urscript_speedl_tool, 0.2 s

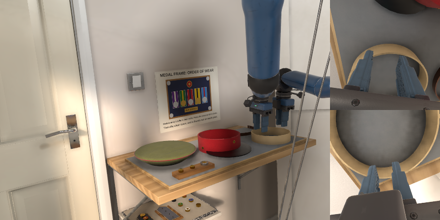R 532 297 1215, -5 100 7, -28 -8 96, 24. L 410 296 1156, -1 100 9, -37 -9 92, 38. Base. Camera 383, -1 15 99, 100 9 0

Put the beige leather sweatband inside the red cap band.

speedl(in_tool([-0.046, -0.019, 0.010, -0.02, 0.00, -0.18]), a=5) # right
rq_move(190) # right
speedl(in_tool([-0.096, 0.032, 0.018, 0.01, -0.03, 0.22]), a=5) # left
rq_move(152) # left
set_base([0.000, 0.000, 0.00])
